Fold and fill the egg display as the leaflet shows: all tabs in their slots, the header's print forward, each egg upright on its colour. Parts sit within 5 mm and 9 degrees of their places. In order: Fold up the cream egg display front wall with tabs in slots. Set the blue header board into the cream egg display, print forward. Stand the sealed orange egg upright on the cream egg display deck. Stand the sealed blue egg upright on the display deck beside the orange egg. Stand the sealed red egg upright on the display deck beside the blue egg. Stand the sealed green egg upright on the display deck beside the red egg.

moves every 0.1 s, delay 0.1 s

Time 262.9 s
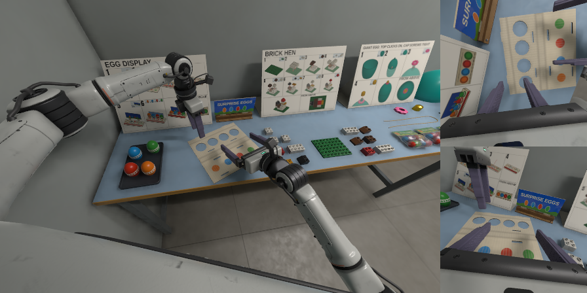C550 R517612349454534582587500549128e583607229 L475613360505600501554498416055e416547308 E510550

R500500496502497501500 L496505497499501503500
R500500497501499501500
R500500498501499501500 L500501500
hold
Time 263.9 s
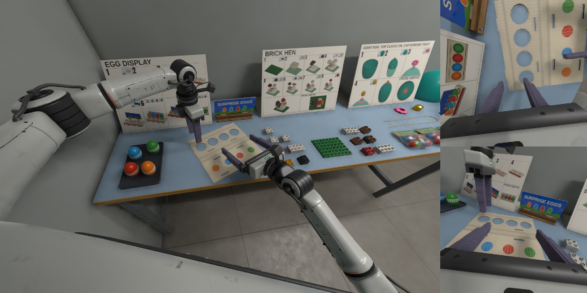C550 R517612347450531581585500553128e585606228 L473615359501600500553500415055e416547308 E510550

R498514508 L501512502
R498519507500501500500 L501515502
R499520505 L501514501500501500500
R499518501 L501512499
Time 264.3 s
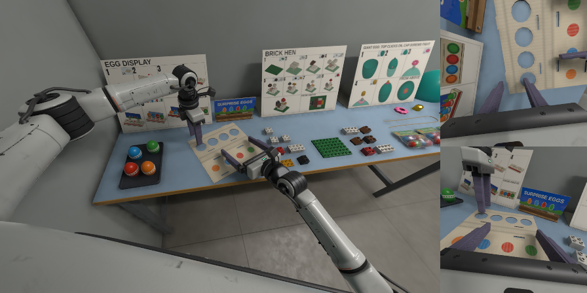C550 R516619350450530581585500552128e584607229 L473621359500600500553500415055e418550308 E510550

R500515499 L502509498
R501516498 L503505496
L504503495
L503502496
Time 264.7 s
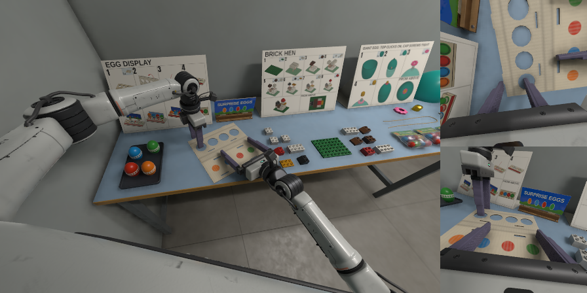C550 R516620351450527582585500552128e584607229 L474623358500600501553500415055e418551309 E510550

L503501496
R502516497 L503499496
L502497497
L502492499
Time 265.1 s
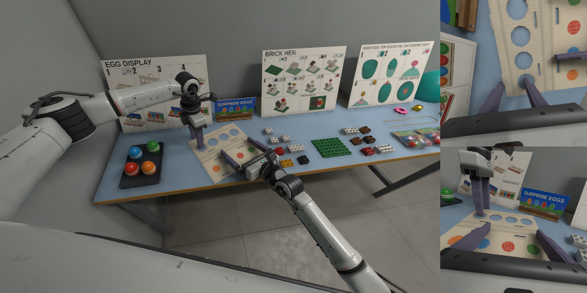C550 R516620351450527582585500552128e584607229 L474623357500600501553501415056e417551308 E510550

L503487499
L504482497
L505478495
L508474491
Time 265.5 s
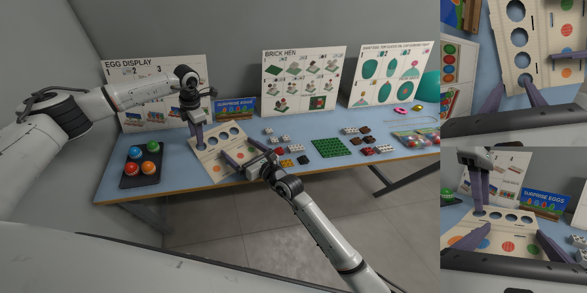C550 R516620351450527582585500552128e584607229 L475616356500600501553501415056e416548309 E510550

L511471487
L511471484
L512472481499500500495
L514477479
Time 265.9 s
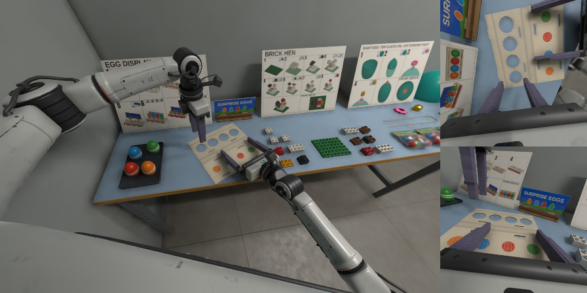C550 R516620351450527582585500552128e584607229 L480603349500600501553500415055e416543309 E510550

L515482477
L512488481
L509493487500500500495
L505498494
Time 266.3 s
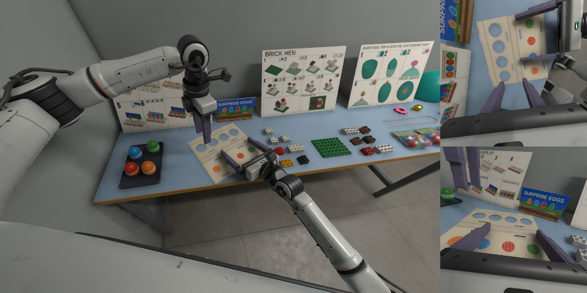C550 R516620351450527582585500552128e584607229 L485596340500600501553501415045e417540310 E510550

L501500499499500500495
hold
L500501501500500500495
hold
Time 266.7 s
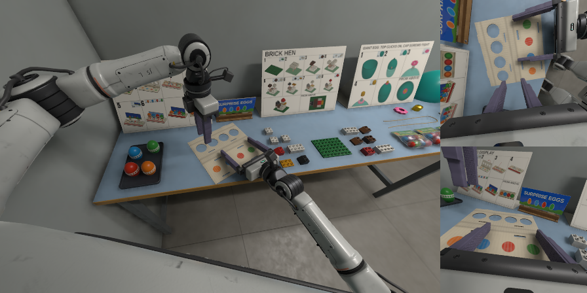C550 R516620351450527582585500552128e584607229 L485596340500600500553500415035e417540310 E510550

L500501501500500500495
hold
L500501501499500500495
hold
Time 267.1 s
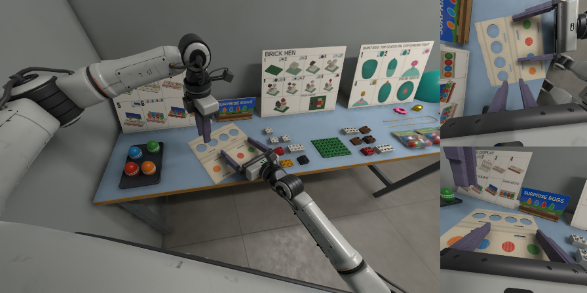C550 R516620351450527582585500552128e584607229 L485596340500600500553500415025e417540310 E510550

L500501501500500500495
hold
L500500501500500500495
hold
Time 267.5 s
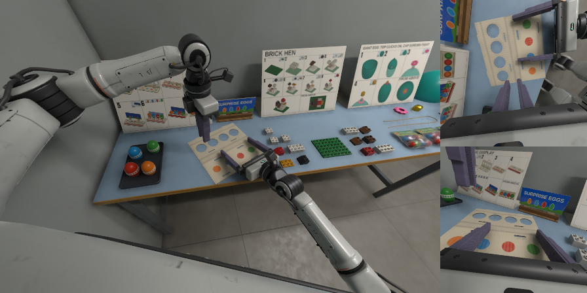C550 R516620351450527582585500552128e584607229 L485596340500600500553500415015e417540310 E510550

L500501501500500500495
L500501501
L500501501500500500497
hold
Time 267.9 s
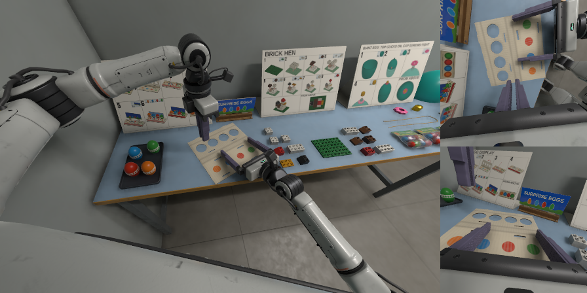C550 R516620351450527582585500552128e584607229 L485596340500600501553500415005e417540310 E510550

L500501501500500500497
hold
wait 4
L501501502
hold
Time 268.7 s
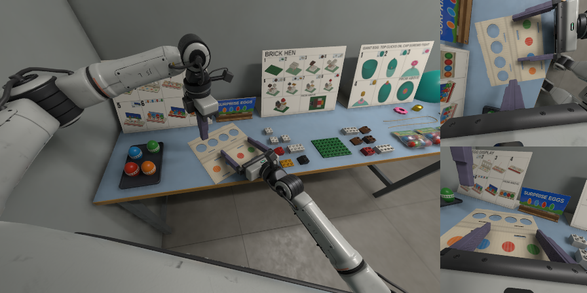C550 R516620351450527582585500552128e584607229 L485596340500600501553500415000e417540310 E510550

hold
hold
L497504506499500500540
L492508513499499500540
L487514521500499500540
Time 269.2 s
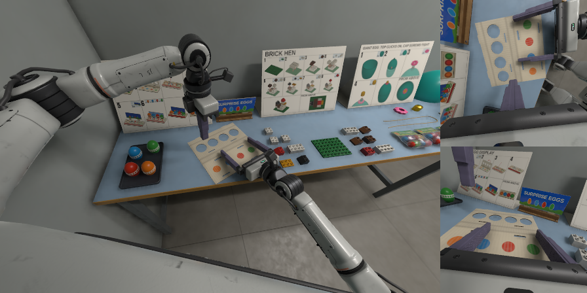C550 R516620351450527582585500552128e584607229 L484597342500600500553500415000e417541310 E510550

L483518527500499500540
L481520530500499500537
L481522529
L485523522500499500500
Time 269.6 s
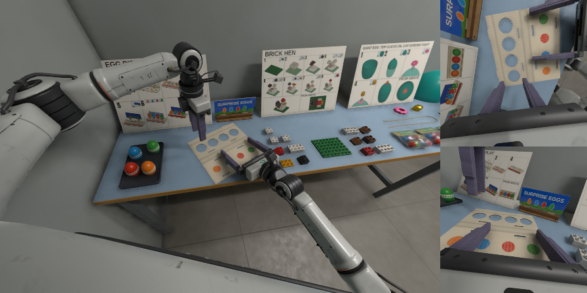C550 R516620351450527582585500552128e584607229 L477605353500600500554500416056e416544309 E510550

L491522515
L496518508
L499514504
L500509501
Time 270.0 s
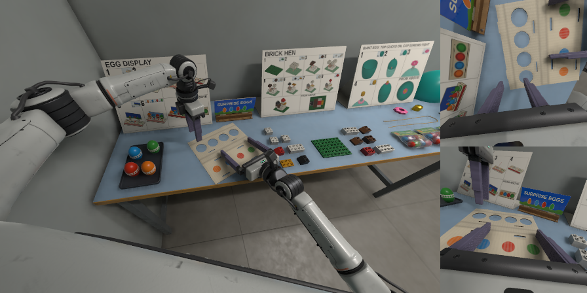C550 R516620351450527582585500552128e584607229 L473614358500600500555499416056e417547309 E510550

L501505501
L500503501
hold
hold
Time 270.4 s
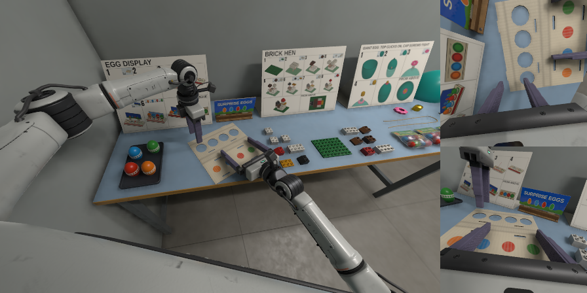C550 R516620351450527582585500552128e584607229 L473616358500600500555500416056e417548309 E510550

hold
L500506501
L500513501
L500516500
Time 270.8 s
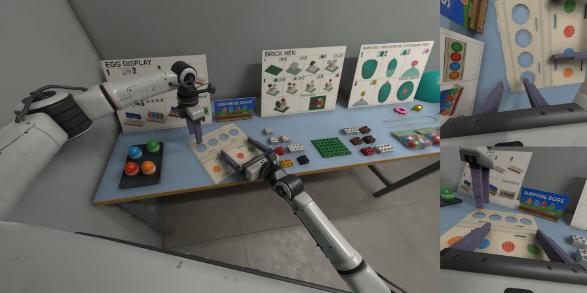C550 R516620351450527582585500552128e584607229 L473618358500600500555500416056e417549309 E510550

L501515500
L501514499
L502511498
L503506497
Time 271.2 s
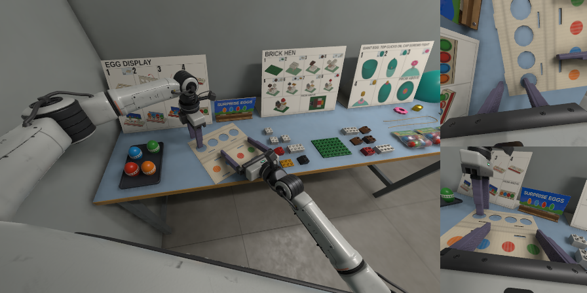C550 R516620351450527582585500552128e584607229 L473623358500600500555500416056e417551308 E510550

L504504495500500500500
L505503494
L504503495
L503500497
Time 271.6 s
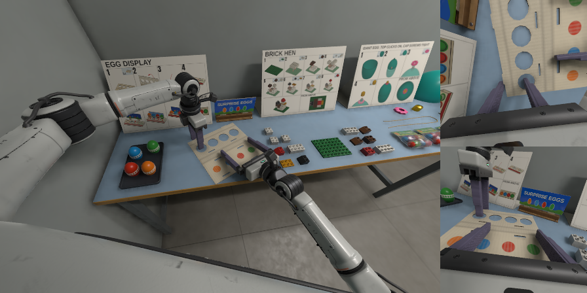C550 R516620351450527582585500552128e584607229 L474623357500600501555501417056e417551308 E510550

L502498497
L502493498
L503488499
L504483497
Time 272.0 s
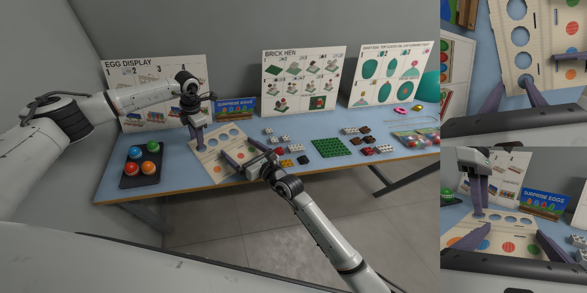C550 R516620351450527582585500552128e584607229 L474620356500600500555501417056e416550308 E510550

L505478495
L508474492
L511471488
L511470484
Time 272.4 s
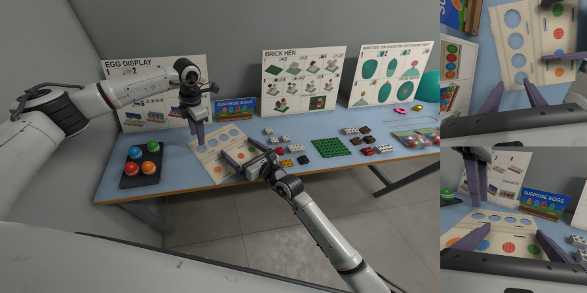C550 R516620351450527582585500552128e584607229 L477609352500600501555500416056e416546309 E510550

L512472481500500500495
L514477479
L515482478499500500500
L513488481
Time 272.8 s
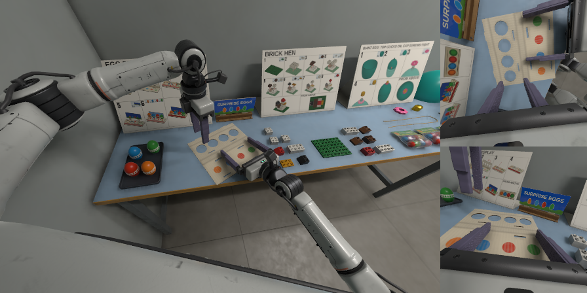C550 R516620351450527582585500552128e584607229 L483598343500600501555501417051e416542310 E510550

L510493487499500500495
L505498493
L502500499499500500495
L500501501
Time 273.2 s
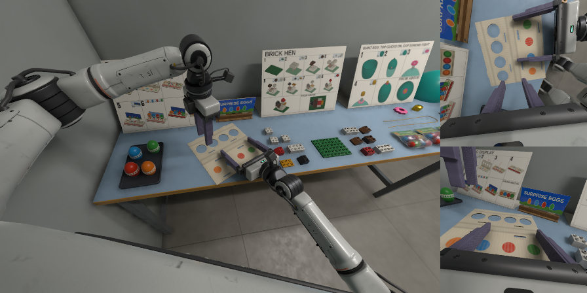C550 R516620351450527582585500552128e584607229 L486596339500600500555500417041e418541310 E510550

L500501501500500500495
hold
L500501501500500500495
hold
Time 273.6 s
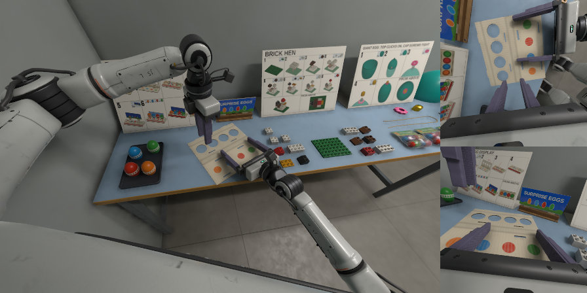C550 R516620351450527582585500552128e584607229 L486596339500600500555500417031e418541310 E510550

L500501501500500500495
hold
L500501501500500500495
hold
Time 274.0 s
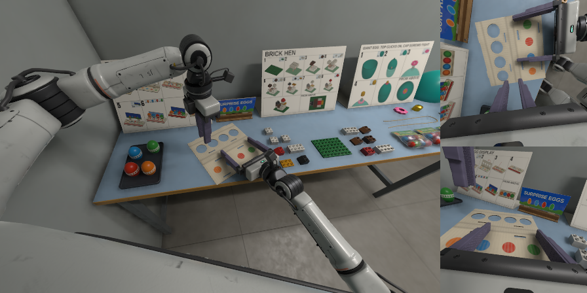C550 R516620351450527582585500552128e584607229 L486596339500600501555501417021e417541310 E510550

L500501501499500500495
hold
L501501501500500500495
hold
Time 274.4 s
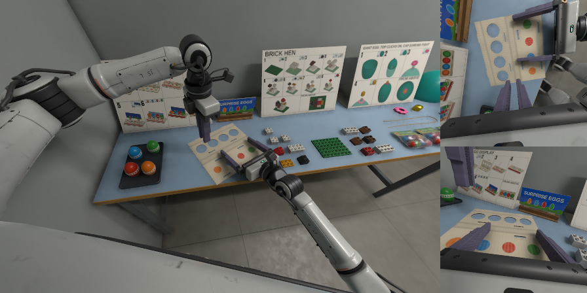C550 R516620351450527582585500552128e584607229 L486596339500600500555500417011e418541310 E510550

L500501501500500500497
hold
L500501501500500500497
hold
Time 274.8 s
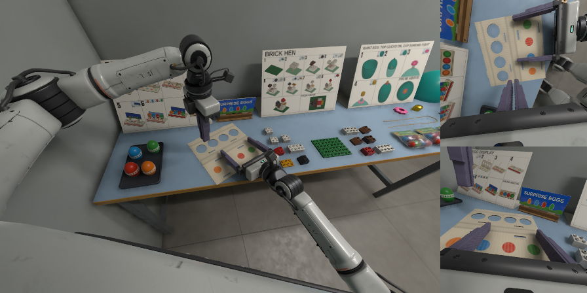C550 R516620351450527582585500552128e584607229 L486597339500600500555500417000e417541310 E510550

hold
hold
L496504506500500500540
L492508512500500500540
L487513520499499500540
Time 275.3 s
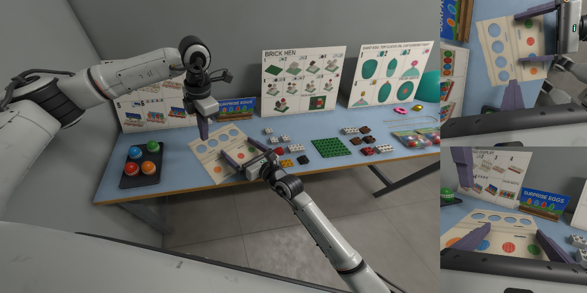C550 R516620351450527582585500552128e584607229 L484598341500600501555500417000e417542310 E510550

L483517527500499500540
L480520530500499500540
L480522529500499500532
L485523523
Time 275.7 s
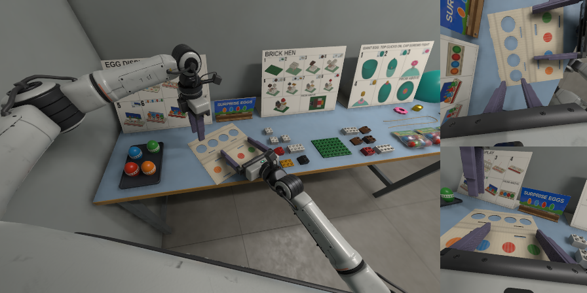C550 R516620351450527582585500552128e584607229 L476606353500600500557500418055e416544309 E510550

L490522515
L495518508
L499514503
L500509501
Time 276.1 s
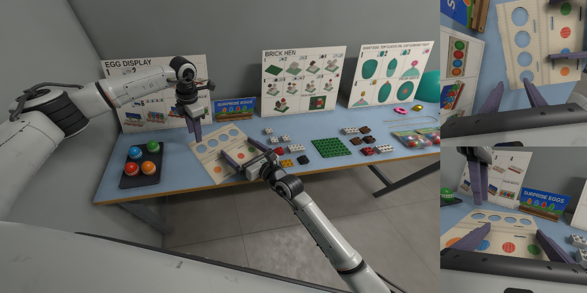C550 R516620351450527582585500552128e584607229 L473614357500600500557500418055e416547309 E510550

L501505501
hold
L500502501
hold
